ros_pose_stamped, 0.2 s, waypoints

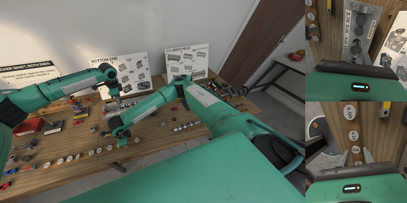R 394 55 844, 0 1 -100, 100 -3 0, 45. L 625 38 984, 0 0 -100, 100 -3 0, 34. Base. Camera 131 -26 1479, 62 -22 -76, -33 -94 0
right_pose: {position: {x: 0.3944, y: 0.0554, z: 0.8443}, orientation: {x: -0.717, y: -0.697, z: -0.002, w: 0.003}}
right_gripper: {position: 0.0450}
left_pose: {position: {x: 0.6252, y: 0.0378, z: 0.9835}, orientation: {x: -0.717, y: -0.697, z: 0.001, w: 0.000}}
left_gripper: {position: 0.0342}
base: {forward: 0.0000, left: 0.0000, turn_left: 0.000}

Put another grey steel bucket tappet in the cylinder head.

right_pose: {position: {x: 0.3943, y: 0.0557, z: 0.8444}, orientation: {x: -0.717, y: -0.697, z: -0.002, w: 0.003}}
left_pose: {position: {x: 0.6269, y: 0.0327, z: 0.9828}, orientation: {x: -0.717, y: -0.697, z: 0.001, w: -0.003}}
left_gripper: {position: 0.0221}
base: {forward: 0.0000, left: -0.0002, turn_left: 0.000}
